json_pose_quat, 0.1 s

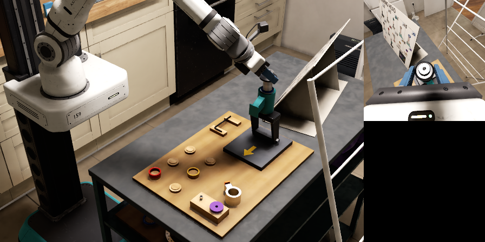R 645 328 278, 30 62 -72, 90 -43 0, 50. Base. Camera 1266 -724 969, -55 60 -58, 74 67 -2
{"arm": {"position": [0.645, 0.328, 0.278], "rotation": [0.199, -0.784, -0.496, -0.315], "gripper": 0.050}, "base": [0.000, 0.000, 0.000]}

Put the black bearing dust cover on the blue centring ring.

{"arm": {"position": [0.645, 0.328, 0.255], "rotation": [0.199, -0.784, -0.496, -0.314], "gripper": 0.040}}
